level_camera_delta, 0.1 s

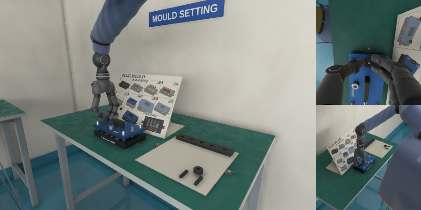R -251 272 829, -1 100 1, 63 0 78, 17, tips 0 -22 177, 15 16 178, -15 20 178. Base. Camera 1136, 0 26 97, 100 1 0

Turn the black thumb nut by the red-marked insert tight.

R501501500500493500485t500506498i500497500m500494498
